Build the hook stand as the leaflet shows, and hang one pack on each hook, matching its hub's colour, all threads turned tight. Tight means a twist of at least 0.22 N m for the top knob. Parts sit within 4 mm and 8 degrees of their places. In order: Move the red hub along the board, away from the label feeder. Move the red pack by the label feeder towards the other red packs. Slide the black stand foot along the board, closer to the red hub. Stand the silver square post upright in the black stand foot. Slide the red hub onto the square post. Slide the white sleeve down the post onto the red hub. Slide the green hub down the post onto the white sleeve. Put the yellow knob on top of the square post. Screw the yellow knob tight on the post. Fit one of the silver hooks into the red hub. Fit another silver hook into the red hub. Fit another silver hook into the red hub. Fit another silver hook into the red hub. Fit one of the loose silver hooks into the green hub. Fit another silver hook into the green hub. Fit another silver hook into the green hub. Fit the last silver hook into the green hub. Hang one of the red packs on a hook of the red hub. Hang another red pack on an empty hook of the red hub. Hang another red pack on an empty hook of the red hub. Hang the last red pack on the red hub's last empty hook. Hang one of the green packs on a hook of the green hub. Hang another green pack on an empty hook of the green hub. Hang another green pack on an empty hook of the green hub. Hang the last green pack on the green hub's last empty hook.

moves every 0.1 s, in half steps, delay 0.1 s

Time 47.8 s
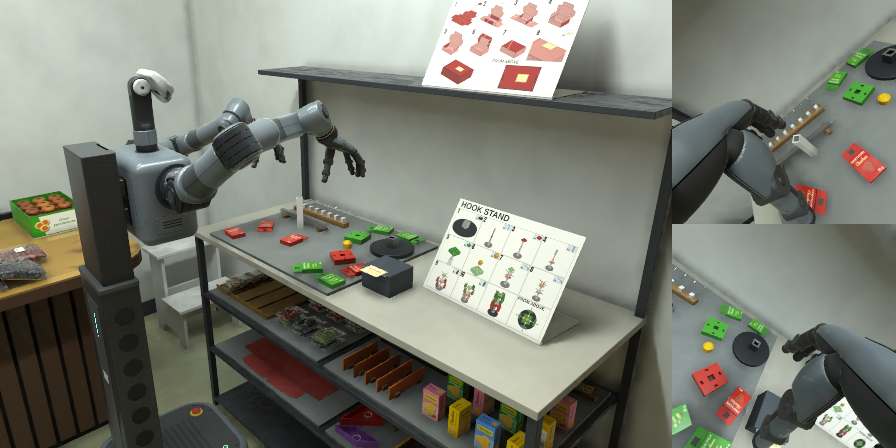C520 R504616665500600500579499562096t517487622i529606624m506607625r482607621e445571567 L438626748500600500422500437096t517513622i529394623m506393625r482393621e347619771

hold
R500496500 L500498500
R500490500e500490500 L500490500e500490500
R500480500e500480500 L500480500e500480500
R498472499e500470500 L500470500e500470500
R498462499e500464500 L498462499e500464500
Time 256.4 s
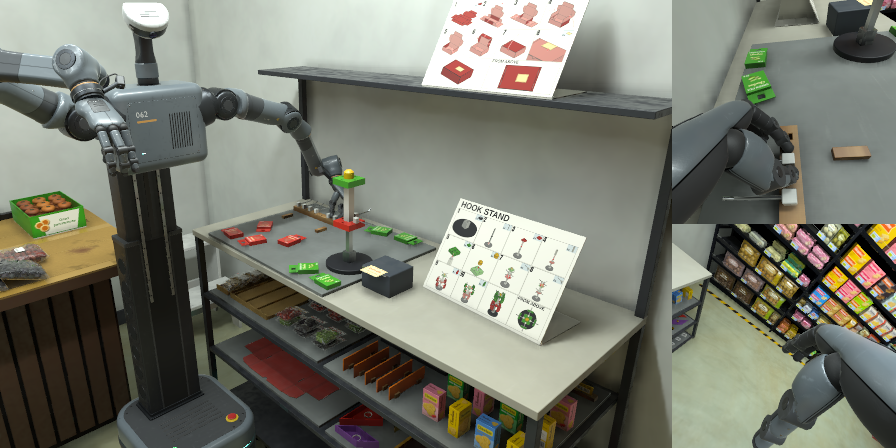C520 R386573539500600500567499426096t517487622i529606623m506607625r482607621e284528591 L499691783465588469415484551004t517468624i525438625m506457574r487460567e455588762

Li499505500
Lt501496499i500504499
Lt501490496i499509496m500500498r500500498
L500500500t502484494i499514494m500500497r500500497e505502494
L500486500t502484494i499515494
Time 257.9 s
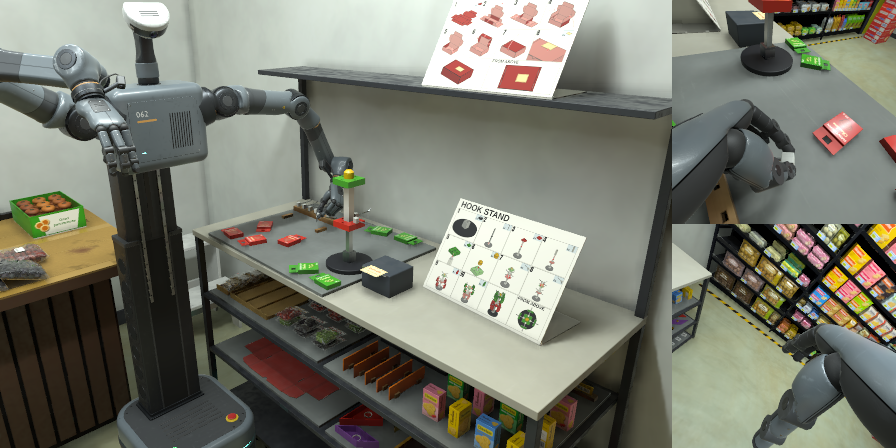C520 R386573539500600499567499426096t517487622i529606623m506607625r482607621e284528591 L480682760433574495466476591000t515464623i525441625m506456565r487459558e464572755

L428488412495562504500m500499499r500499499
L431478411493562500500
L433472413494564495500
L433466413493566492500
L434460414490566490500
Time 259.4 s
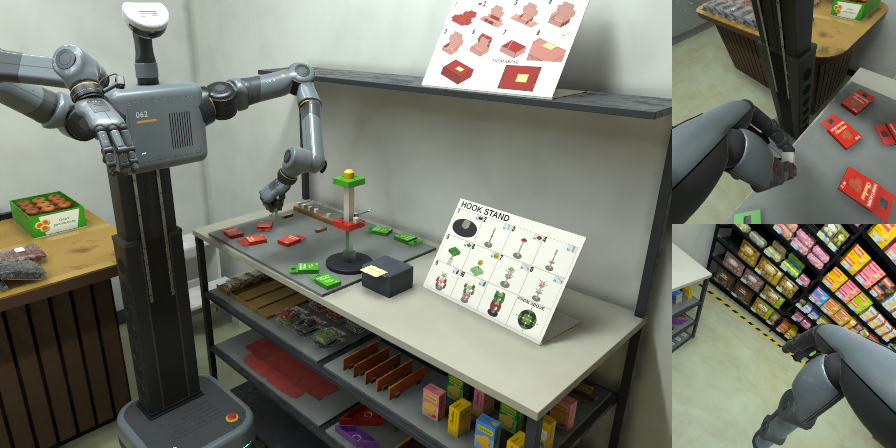C520 R386573539500600499567499426096t517487622i529606623m506607625r482607621e284528591 L451651694518588544596475512000t517464623i525441625m506455564r486457557e473554739

L564476428503562492500
L575484433506556495500
L584492440507544500500
L590500450506532505500
L595506459506520509500
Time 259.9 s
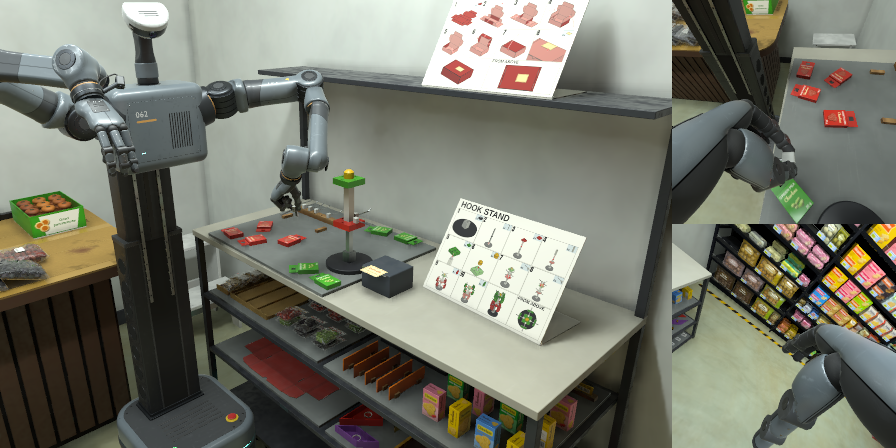C520 R385573538501600500567499426096t517487622i529606623m506607625r482607621e284528591 L472646675539586532589473463000t517464623i525441625m506455564r486457557e480558720

L599510471505512514500e506510455
L594512488504508511500e504510468
L583512502504506508500e502514477
L557510510502504504500
L530506513
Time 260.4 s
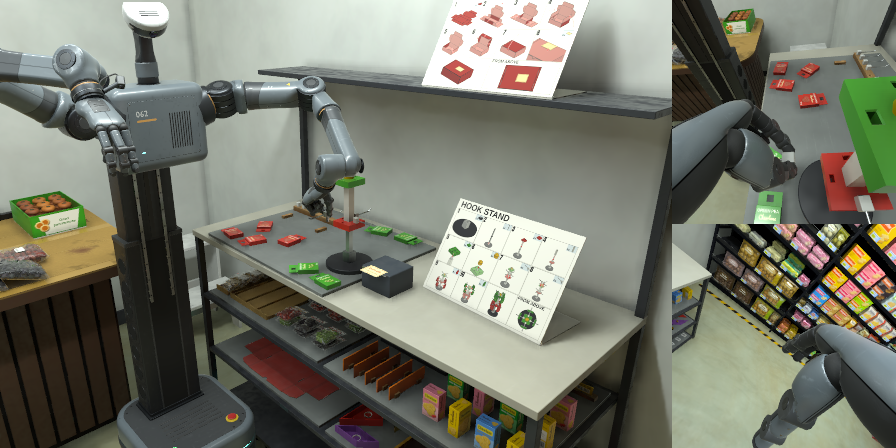C520 R386573538500600500567499426096t517487622i529606623m506607625r482607621e284528591 L496649671534588533587484453000t517464623i525441625m506455564r486457557e481562711

L513502510500502500500
hold
hold
hold
L514502511502496501500t503485495
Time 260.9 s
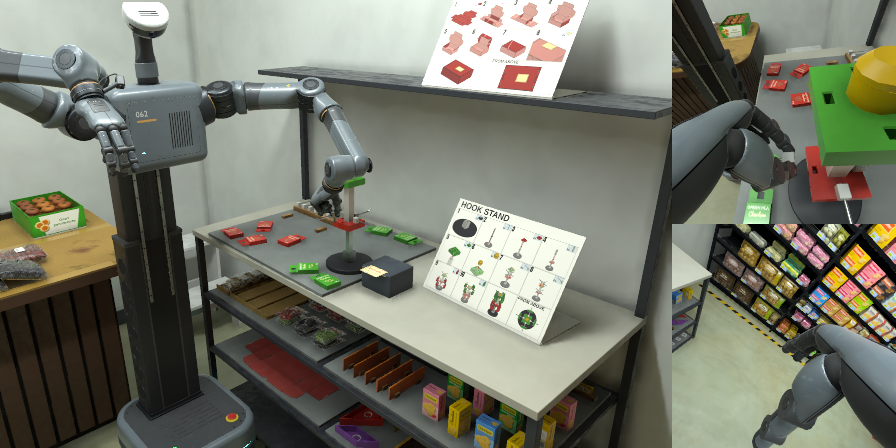C520 R386573538501600500567499426096t517487622i529606623m506607625r482607621e284528591 L498649672534588532586484452000t517464623i525441625m506455564r486457557e481562712

L527504520502494504500
L530506523502494504500
L527506520502494504500
L516504512
L505502504
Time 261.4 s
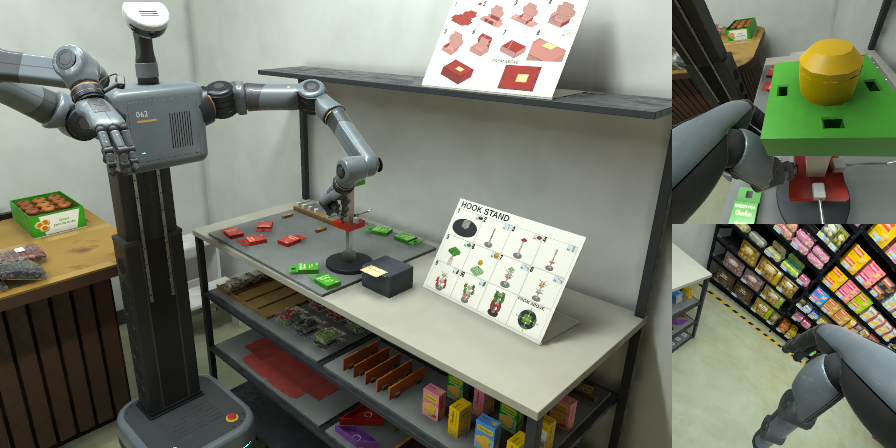C520 R386573539500600500567499426096t517487622i529606623m506607625r482607621e284528591 L505651677529589535589488456000t516464623i525441625m506455564r486457557e481564712

L498504499
L498506499
L500506500
L500506500
L500508500
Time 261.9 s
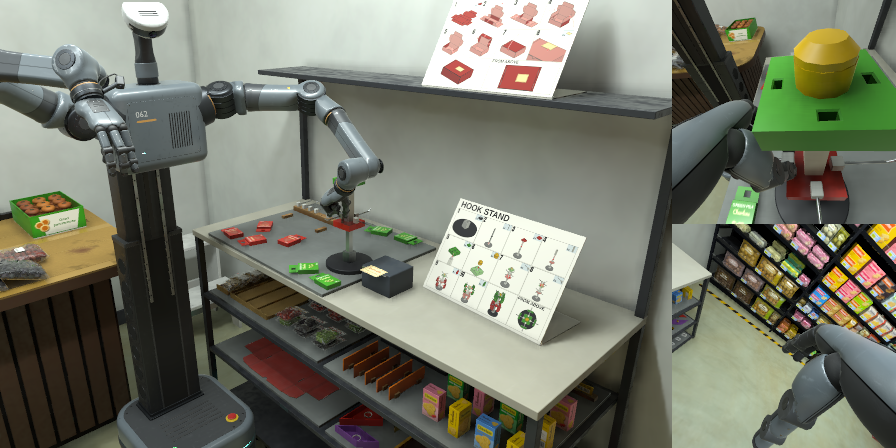C520 R386573538500600500567499426096t517487622i529606623m506607625r482607621e284528591 L505652677529589535589488456000t516464623i525441625m506455564r486457557e481565712

L500506500
hold
hold
L500510500500498500500t503489496i499512495
L500520500t501496499i500504499
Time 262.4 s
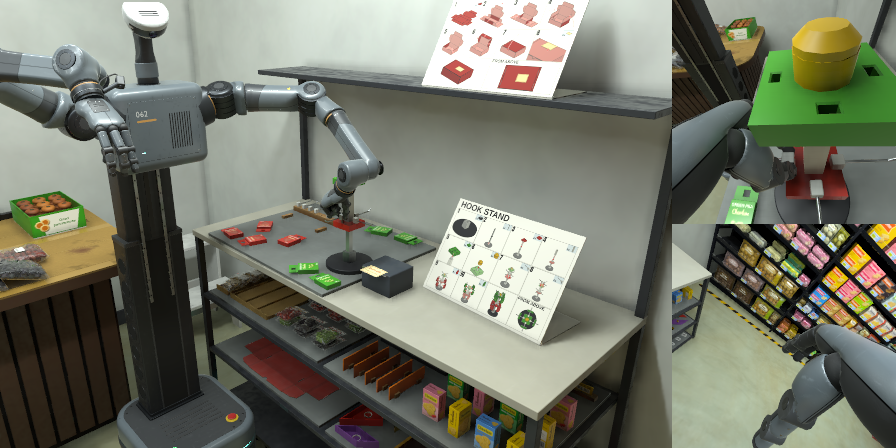C520 R386573538501600500567499426096t517487622i529606623m506607625r482607621e284528591 L505654677529589536589488457000t516464623i525441625m506455564r486457557e481566711

L500518500t500501500i500499500
L500508500t500501500
L500502500t500502500i500498500
L498498499t500502500i500498500
L492486494t500507500i500494500m500500502r500501501
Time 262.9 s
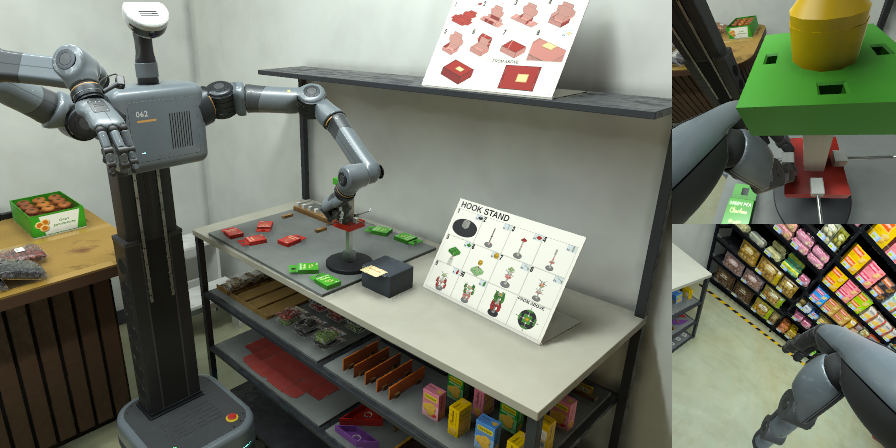C520 R386573538501600500567499426096t517487622i529606623m506607625r482607621e284528591 L505656677529589536589488457004t516467624i525438625m506455564r486457557e481567710

L487472488t501512500i501490500m500500506r500501505
L477470478t501512500i501490500r500501505
L469476472m500500506r500501505
L464480468m500500505r500501505
L458480469500498500500t500501500m500501505r500501505
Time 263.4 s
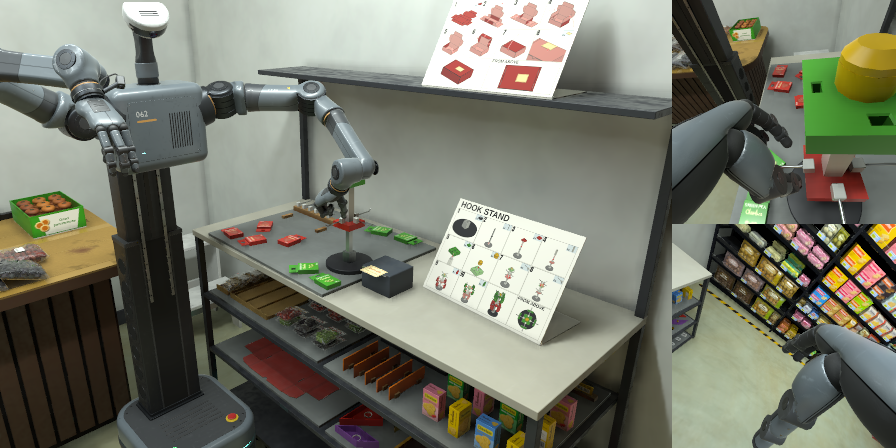C520 R386573539500600500567499426096t517487622i529606623m506607625r482607621e284528591 L498649671529589536589488457022t517480624i526427625m506456571r487459563e481564709

L439478472498498496500
L416478480496498492500m500500502
L401480499496496489500
L396484520496494489500e497476528
L397490535496494489500
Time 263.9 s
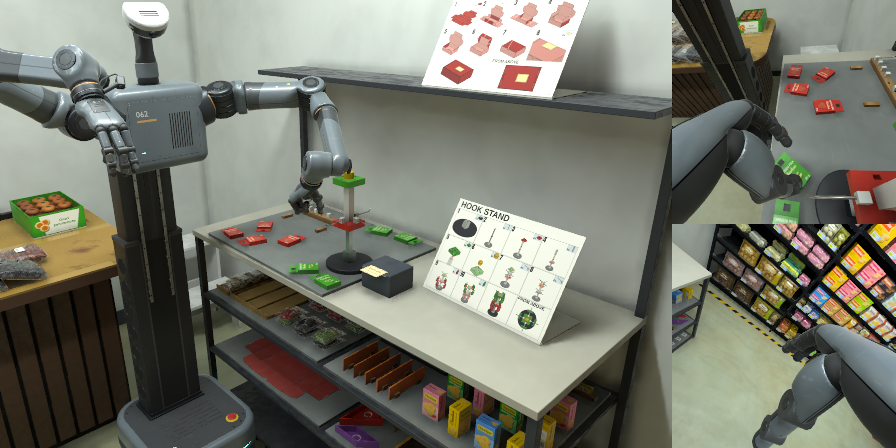C520 R386573538500600500567499426096t517487622i529606623m506607625r482607621e284527591 L476644668535587534589480460022t517480624i526427625m506456575r487460567e481559713

L401496549496492492500
L409500562499490494500
L417502571501486498500
L430504577503472512500
L441506583504456525500
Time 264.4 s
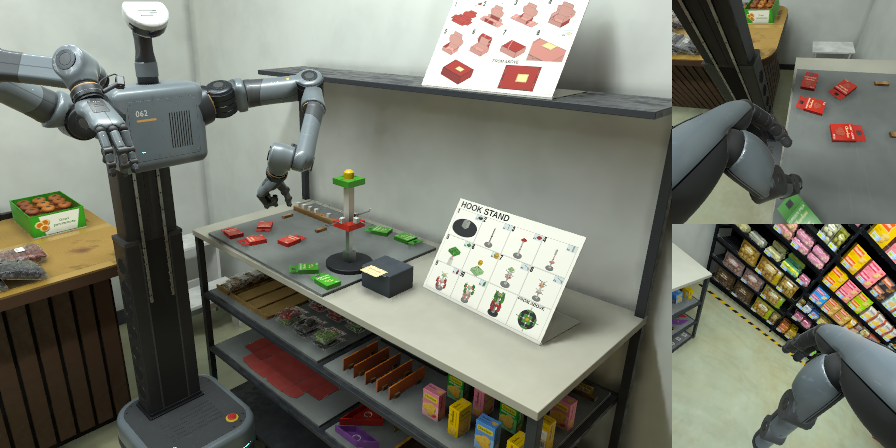C520 R386573538500600500567499426096t517487622i529606623m506607625r482607621e284527591 L452644684532587537593477472022t517480624i526427625m506456575r487460567e478556728

L454508585505444534500
L467510585507440538500
L481512583507438538500
L490514580507438538500
L499514579507438538500
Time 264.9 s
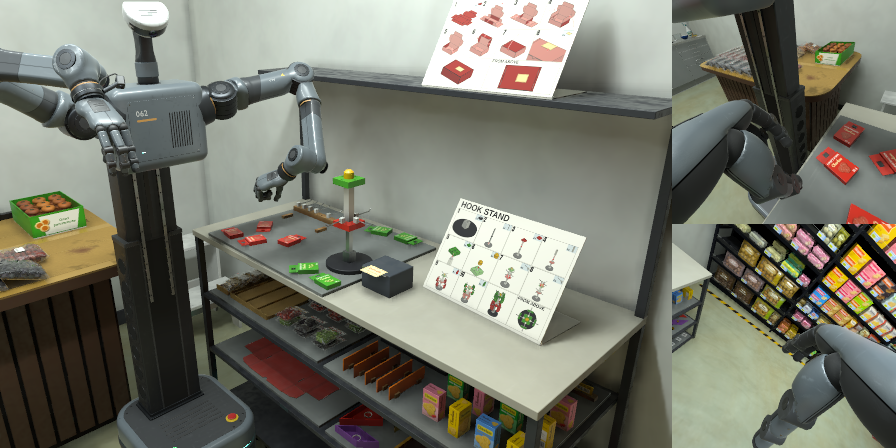C520 R386573539501600500567499426096t517487622i529606623m506607625r482607621e284527591 L442647707479587546596510526022t517480624i526427625m506456575r487460567e466551750

L505516581507438538500
L511518583507438535500
L516518582507436530500
L522520584509434529500
L527520585508434526500
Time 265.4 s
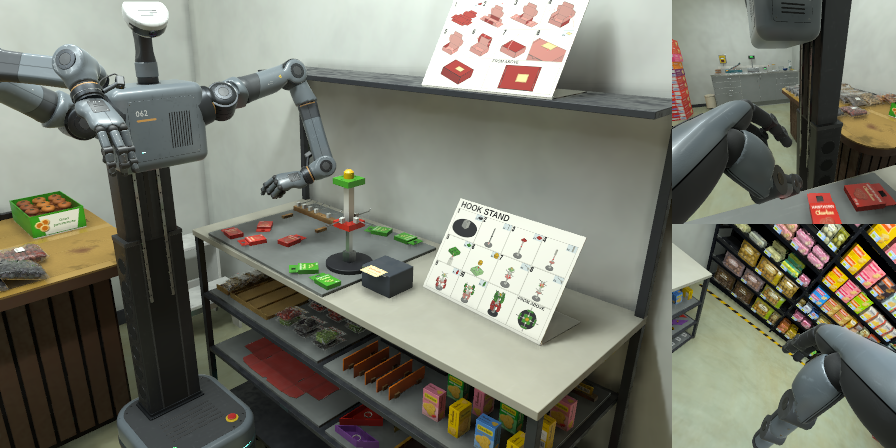C520 R386573539501600500567499426096t517487622i529606623m506607625r482607621e284527591 L443650729432570522557532575022t517480624i526427625m506456575r487460567e461551756

L531522585509434522500
L536522589508432519500
L542524591512432514500
L548524590514432511500
L553526589518432506500e488556519
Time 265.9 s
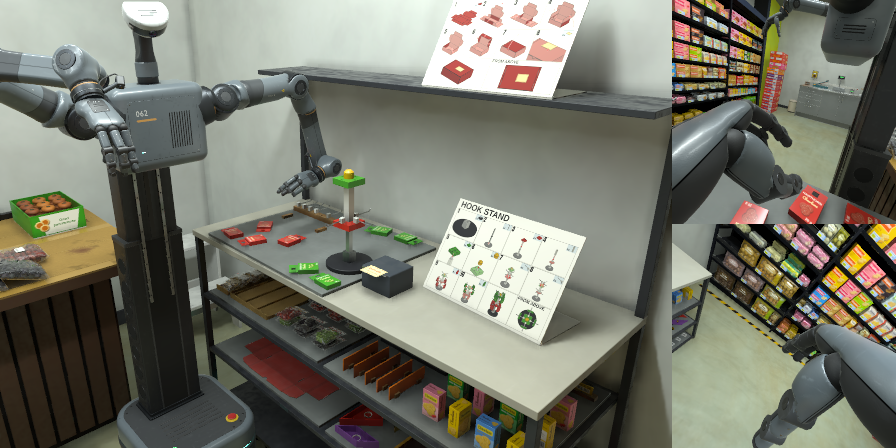C520 R386573538501600500567499426096t517487622i529606623m506607625r482607621e284527591 L452655749420558484502529596022t517480624i526427625m506456575r487460567e462559757

L557528587522434501500e484552521
Re500500500 L560528584527438497500e482544521
L563528579529442494500e478534523
L565532573533446492500e482526517
L569534569536450492500
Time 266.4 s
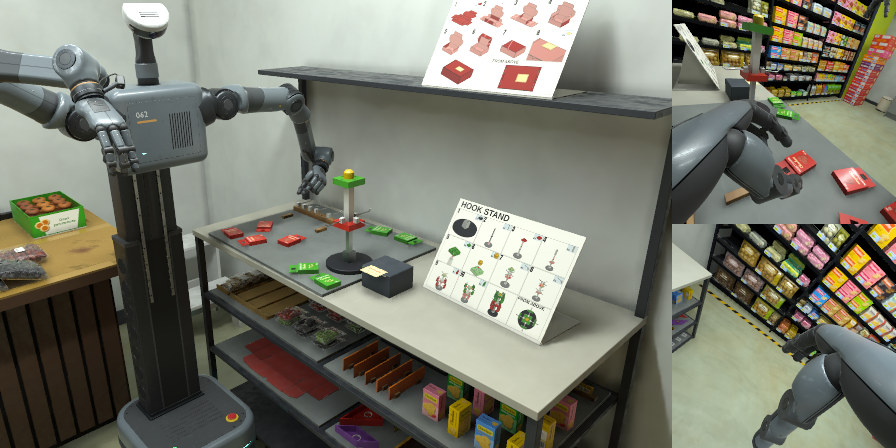C520 R386573539501600500567499426096t517487622i529606623m506607625r482607621e284528591 L471663774443569456444507583022t517480624i526427625m506456575r487460567e457574763

L572540561540452493500
L571548555542454494500
L567552545542458494500
L556556532536464495500
L538546516524478498500
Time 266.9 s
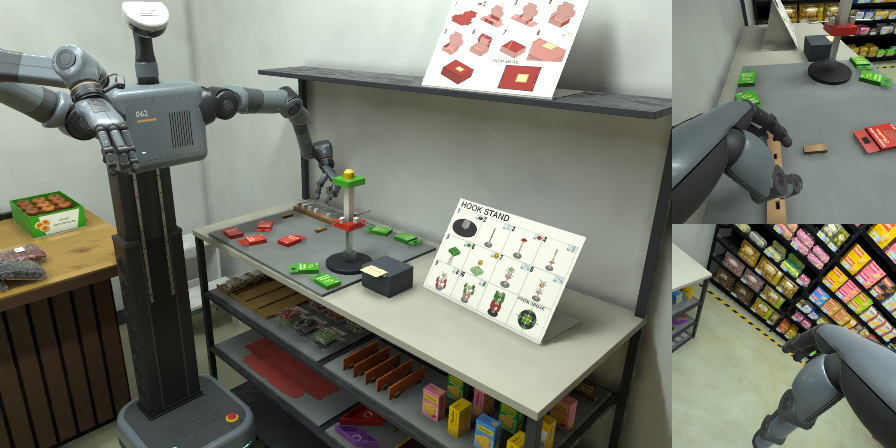C520 R386573539500600500567499426096t517487622i529606623m506607625r482607621e284527591 L488674789462586464418487556022t517480624i526427625m506456575r487460567e456575764

L518534503
L507520498503500500500
hold
hold
hold
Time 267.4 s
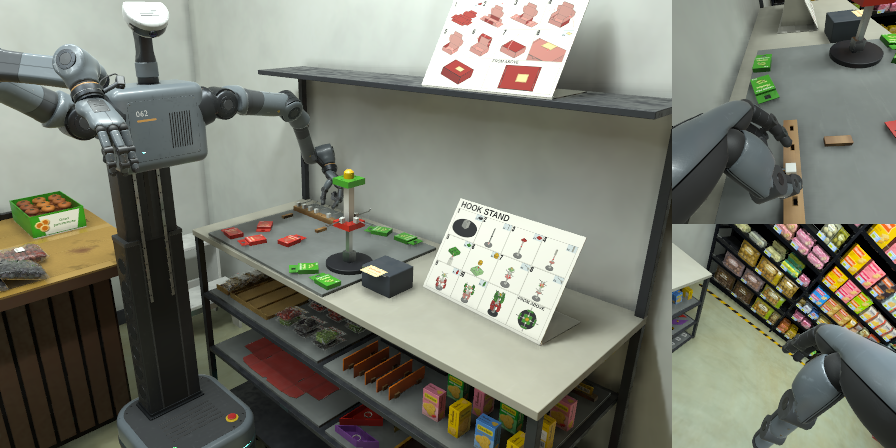C520 R386573539500600500567499426096t517487622i529606623m506607625r482607621e284527591 L492680790465588469415484550022t517480624i526427625m506456575r487460567e456578763

L500500497
hold
hold
L501502498
hold
hold
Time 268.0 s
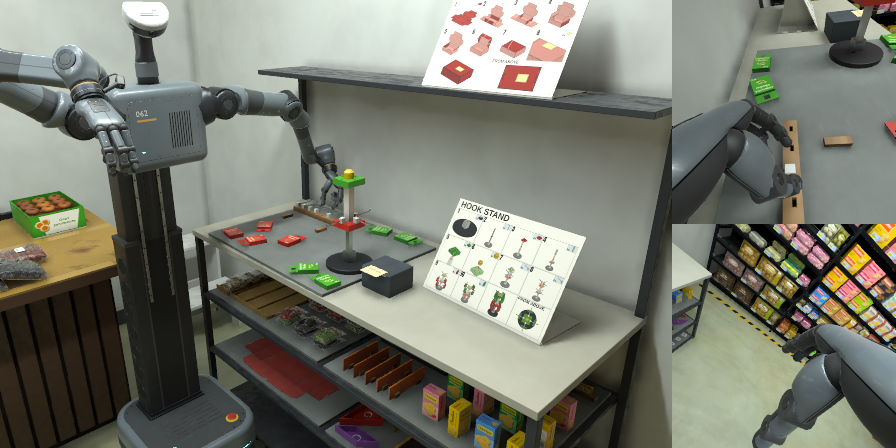C520 R386573539500600500567499426096t517487622i529606623m506607625r482607621e284527591 L492681790465588469415484550022t517480624i526427625m506456575r487460567e456578763

hold
L498514499t500495500i499506500
L500530500502500501500
L500538500t500495500i499506500
L500536500t500496500i499506500
L500532500t500496500i499506500
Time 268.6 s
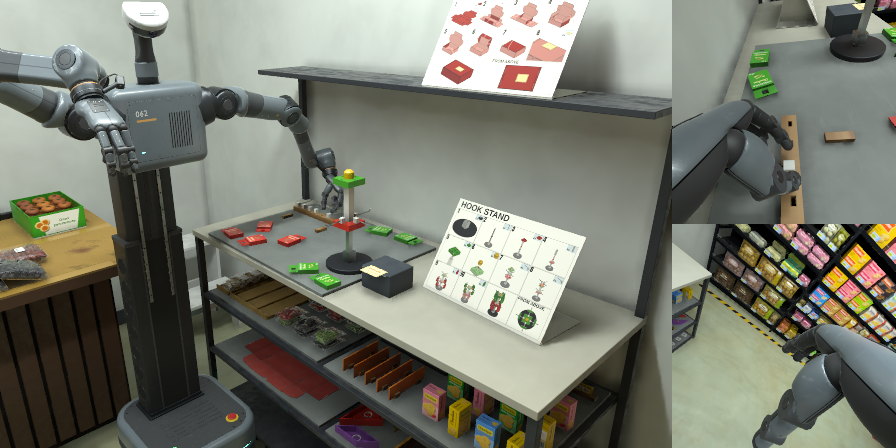C520 R386573539500600500567499426096t517487622i529606623m506607625r482607621e284527591 L492687790464588469415483550014t517475624i525433625m506456575r487460567e454586763

L500524500t500496500i499506500
L500514500t500496500i499506500
Lt500496500i499506500
Lt500496500i499506500
Lt500495500i500505500
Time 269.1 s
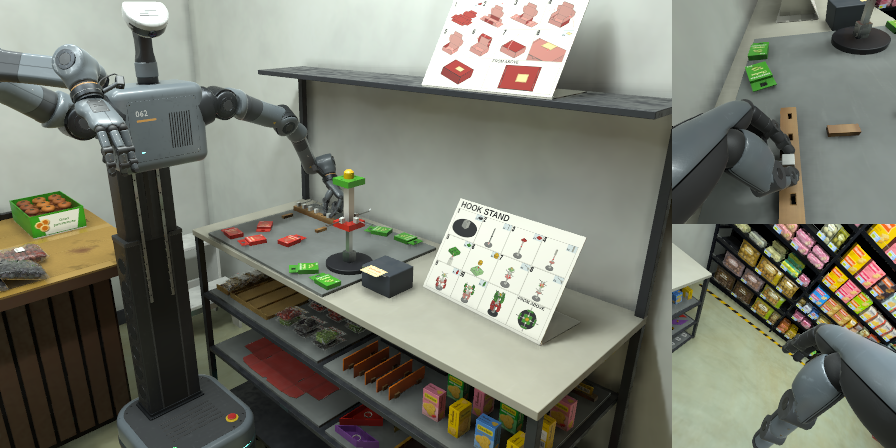C520 R385573538501600500567499426096t517487622i529606623m506607625r482607621e284527591 L493691790465588469415483550004t517470624i524442626m506456575r487460567e452591763

Lt500497499i499505498
Lt501491497i499510495m500500498r500500498
L497500500t502486495i499516493m500500497r500500497
L499484502t502484495i499517493
L500468500500504500500t502488496i499514494m500500497r500500497
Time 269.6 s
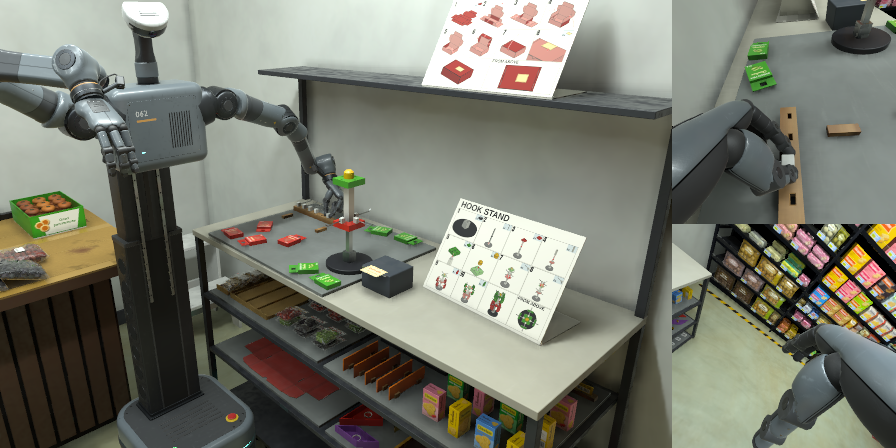C520 R386573538500600500567499426096t517487622i529606623m506607625r482607621e284527591 L492691790464588469415483550001t516468623i524444625m506456573r487459565e453589763

L496460492498516503500t503490497i499512495m500500497r500500497
L490464480496530509500t503491498i499511496m500500497
L477474458490548513500t503492498i499508497m500500497r500500497
L462484437488562513500t503490497i499510496m500500497e527486480
L450490423486568512500t503488497i499512496m500500497r500500497e533472475
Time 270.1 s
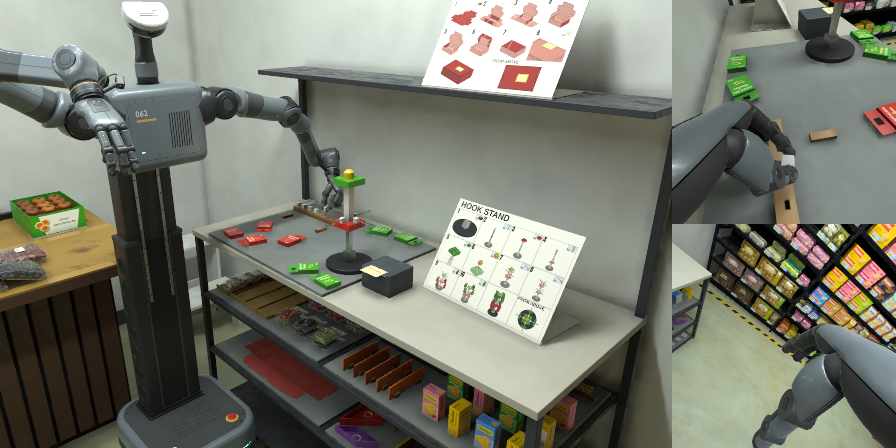C520 R385573539501600499567499426096t517487622i529606623m506607625r482607621e284528591 L488682784451584477433481572002t516469623i524444625m506456568r487459560e458582761

L442490417483568510500t503487496i499513494m500500497r500499497e531462475
L435486417480568507500t503485496i499515494m500500497
L430484420479570504500i499516493
L432480427478570503500m500499498r500499499
L436480432476568502500
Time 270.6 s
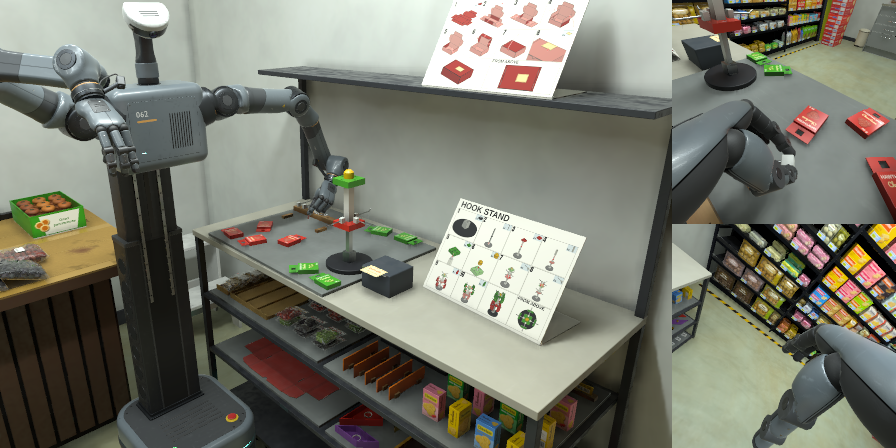C520 R386573538500600500567499426096t517487622i529606623m506607625r482607621e284528591 L471679763439579501491492599001t515468623i524444625m506456564r487458557e464569756

L438478439476568502500
L442476447476568499500
L446476455474566498500
L451476461474566498500
L461476466472566497500
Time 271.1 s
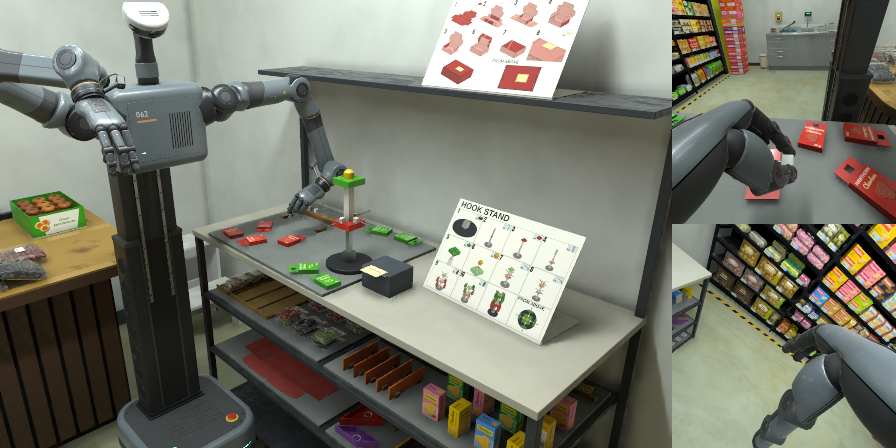C520 R386573538500600500567499426096t517487622i529606623m506607625r482607621e284528591 L456673750446582520551513585002t515468623i524444625m506455563r486458557e464560755

L469478472474566495500
L478480476474566495500
L487480480474566495500t505485495r500499500
L496482482474566495500
L503484482475566494500
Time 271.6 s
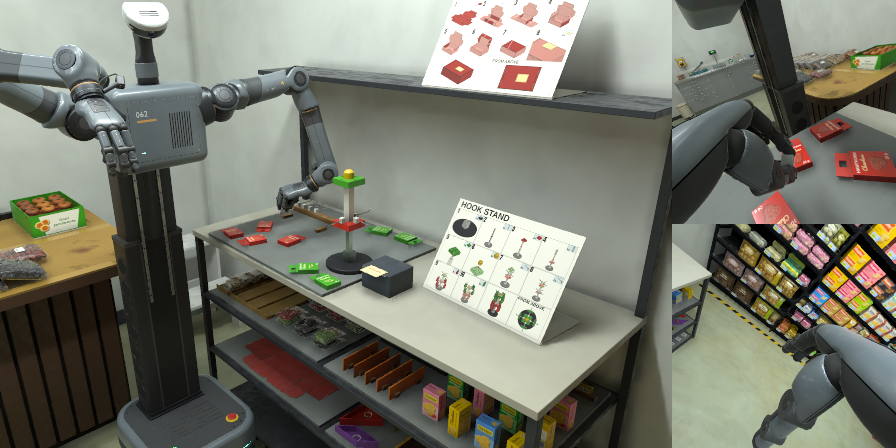C520 R386573538500600500567499426096t517487622i529606623m506607625r482607621e284528591 L450668744466590527591524534002t516468623i524444625m506455563r486457556e463554755

L513486482476566492500t504487496i499514494
L522488481476564492500t504488497i499513495
L530488477477564490500t503490497i499511496
L536488475477566490500t503491498i499510497
L544488471478566489500t502493498i499507497
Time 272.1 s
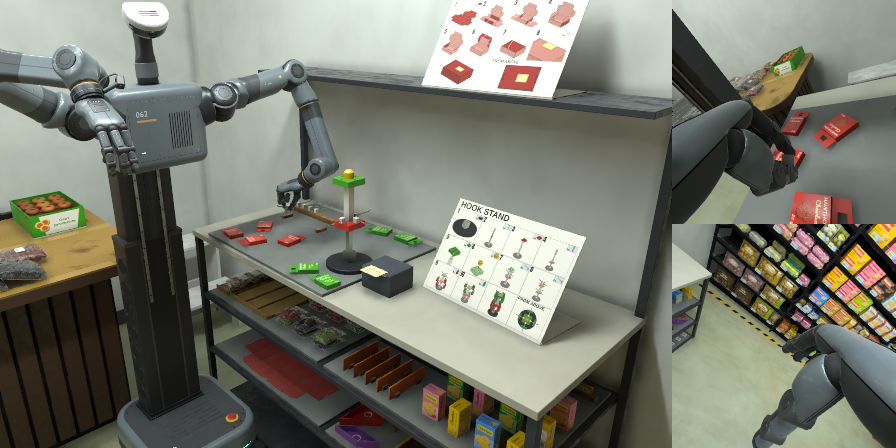C520 R386573539500600500567499426096t517487622i529606623m506607625r482607621e284528591 L456665738489597519594517470002t517468623i524444625m506455563r486457556e462550755

L551488465480566487500
L555486459482566487500m500500501
L559484454484566485500i499509497
L563482449486566482500i499508497
L565478443487566480500i499509497
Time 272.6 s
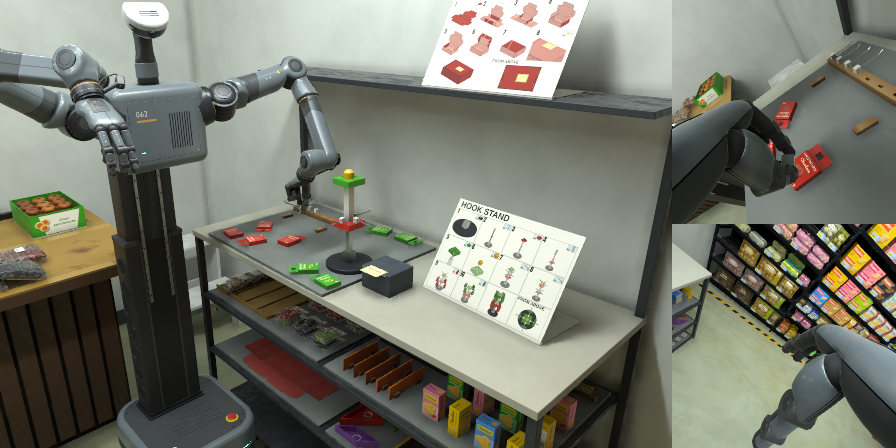C520 R386573538500600500567499426096t517487622i529606623m506607625r482607621e284528591 L470661728506600504563500422003t517468623i524444625m506455564r486457556e462548755

L564476438487566480500
L563474435488566479500t503491498i499510497
L560472433489566474500t502492498i499508497m500500499
L557470430490564473500t502491497i499510496
L551472435493562470500t502489497i499511495
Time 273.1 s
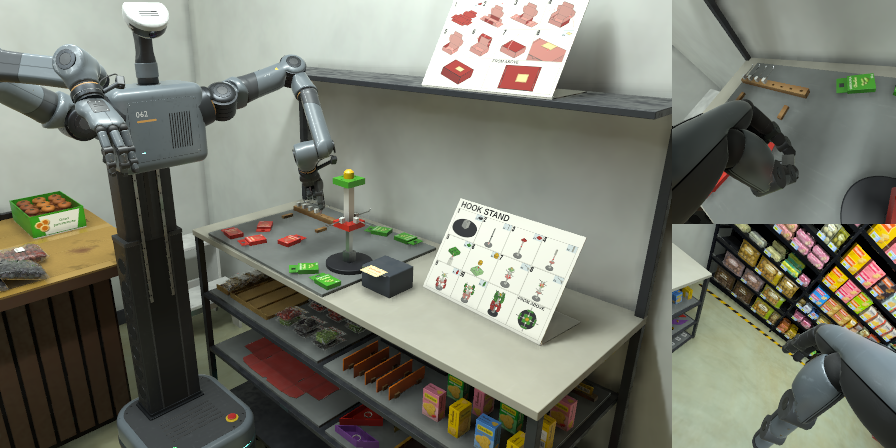C520 R386573538500600500567499426096t517487622i529606623m506607625r482607621e284528591 L490654708523596482497482402003t517469623i524444625m506455564r486457556e462546754

L545476443494558471500t503487497i499513495
L533484459496546475500t503486496i499514494
L518492476496530482500t503484495i499515493
L507498490497514490500
L503500500500504497500t503487496i499513495
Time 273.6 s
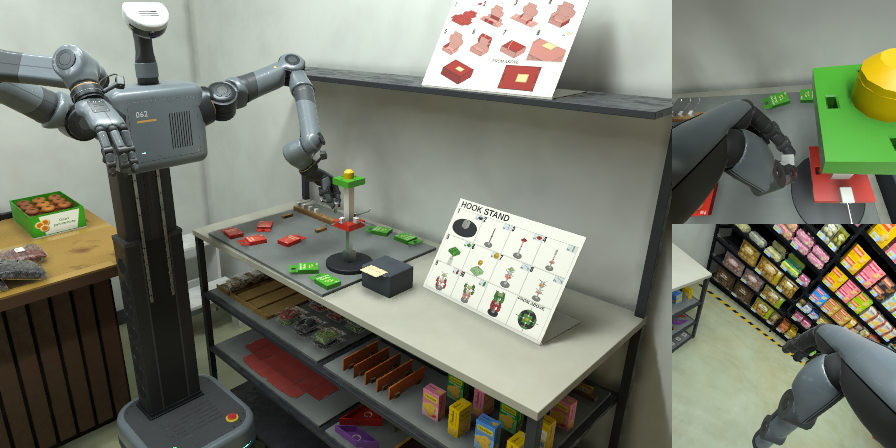C520 R386573538500600500567499426096t517487622i529606623m506607625r482607621e284528591 L499649696532589466453484413002t516468623i524444625m506455563r486457556e461546754

Lt503492498i499509497
Lt503494499i499507498
Lm500500501
Li499508497
L499500502r500501501
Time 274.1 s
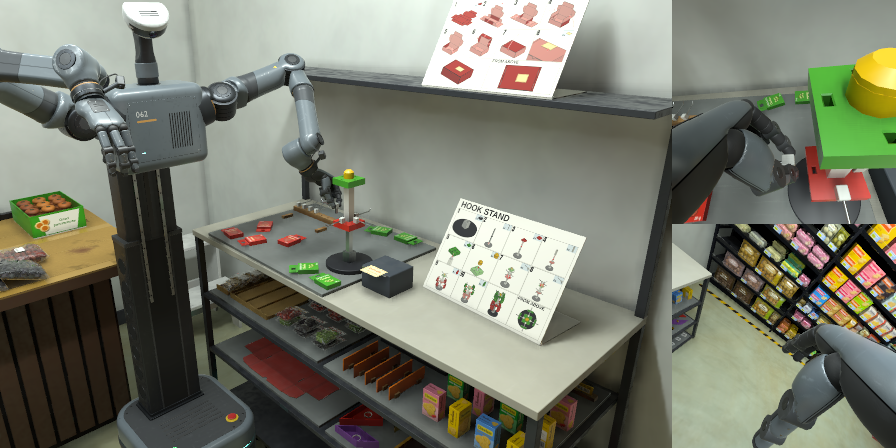C520 R386573538500600500567499426096t517487622i529606623m506607625r482607621e284528591 L499649696532588466453484413003t517468623i524443625m506455563r486457556e461546754

L499500504
hold
hold
hold
L511504486
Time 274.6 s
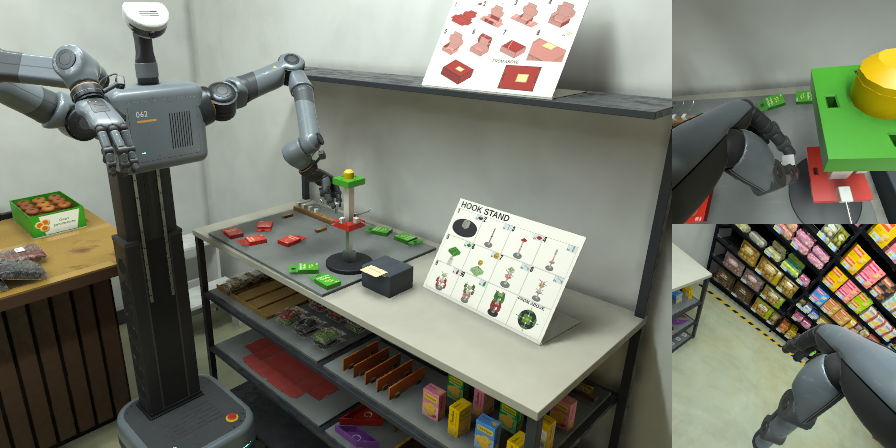C520 R386573539500600500567499426096t517487622i529606623m506607625r482607621e284528591 L499649697532588466453484413003t517469624i524444625m506455564r487458557e461546754

L523506472502500501500
L527506470500500503500
L523504475500500503500
L514502485
L504502495
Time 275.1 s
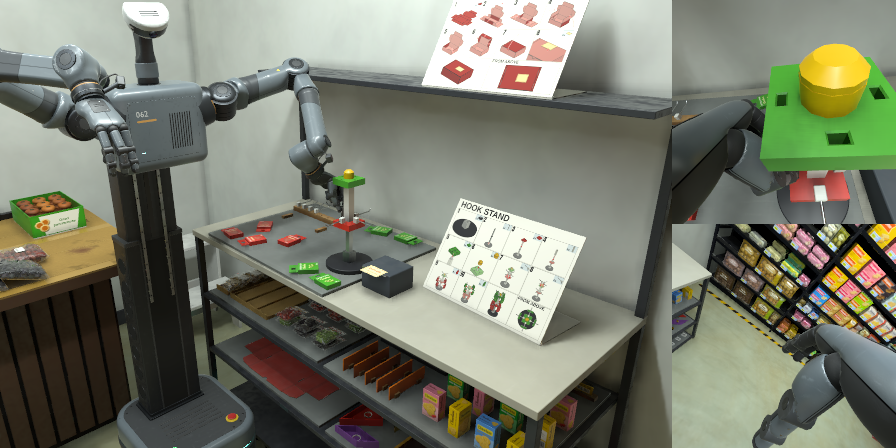C520 R386573538500600500567499426096t517487622i529606623m506607625r482607621e284528591 L505651691531589467453484413003t517469624i524444625m506455564r487458557e465549750

L499502502
L497504500
L498506499
L500508500
L502508501t501492498
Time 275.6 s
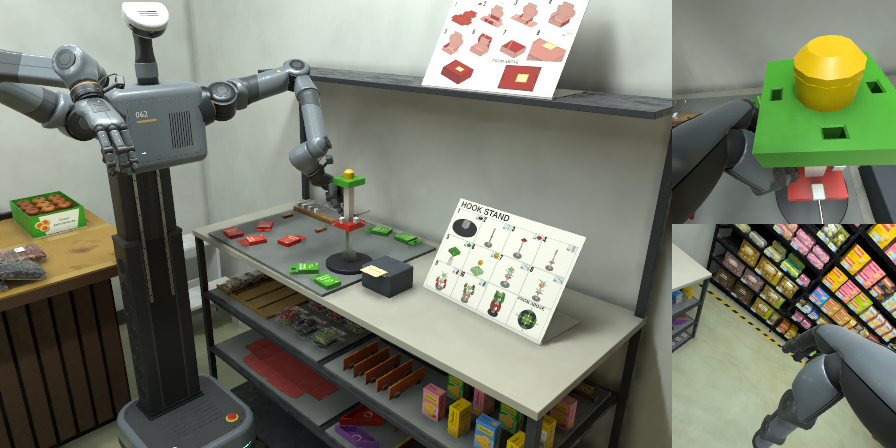C520 R386573538500600500567499426096t517487622i529606623m506607625r482607621e284528591 L505652691531589467453484413003t517469624i524444625m506455564r487458557e466550750

L500508500
hold
hold
hold
hold
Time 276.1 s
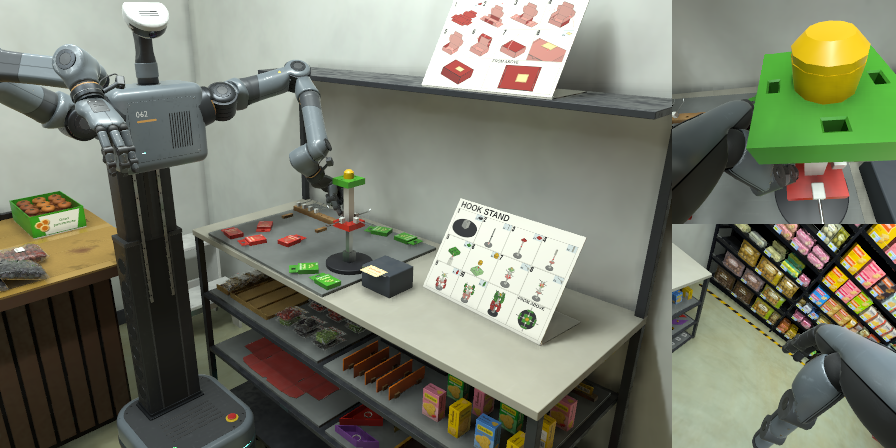C520 R386573539500600500567499426096t517487622i529606623m506607625r482607621e284528591 L505653691531589467453484413003t517469624i524444625m506455564r487458557e466551749

hold
hold
hold
L500498500
hold
hold
